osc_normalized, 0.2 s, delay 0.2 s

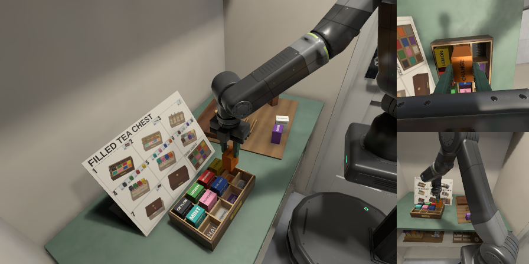R 529 292 164, 0 -1 -100, -98 17 0, 33. Base. Camera 348 755 667, 41 -65 -64, -89 -45 -11

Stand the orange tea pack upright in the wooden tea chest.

[0.000, 0.000, 0.000, 0.000, 0.000, 0.000, 1.00, 0.000, 0.000, 0.000]
